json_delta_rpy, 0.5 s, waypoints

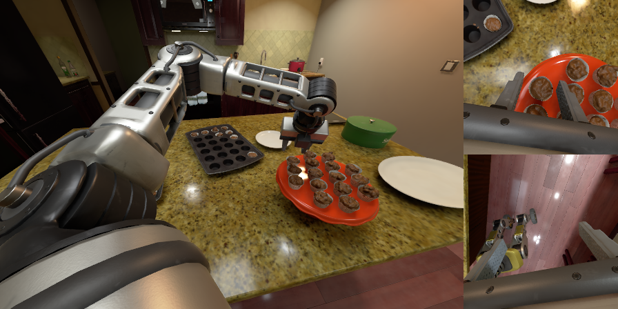R 300 -356 396, 0 0 -100, 0 -100 0, 110. L 525 254 165, 38 27 -88, 58 -81 0, 50. Base. Head 49 35. Camera 97 66 440, 53 62 -58, 76 -65 0

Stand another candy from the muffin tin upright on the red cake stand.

{"right": {"position": {"x": -0.9, "y": -0.4, "z": -0.4}}, "left": {"position": {"x": -4.4, "y": 76.4, "z": 52.4}, "rotation": {"roll": -3.2, "pitch": 4.5, "yaw": -0.2}, "grip": 1.00}, "base": {"forward": -0.7, "left": 0.0, "turn_left": 0.0}}
